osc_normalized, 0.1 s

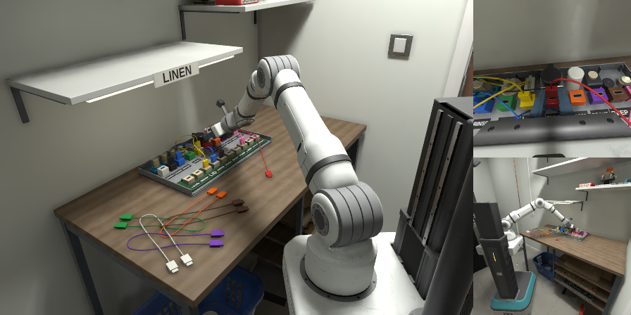R 394 -735 71, 65 -50 -58, -61 -79 0, 21. Base. Camera 268 553 651, 1 -88 -47, -100 1 -4

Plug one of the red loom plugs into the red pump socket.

[-0.001, -0.006, -0.021, 0.000, 0.000, 0.000, 1.00, 0.000, 0.000, 0.000]
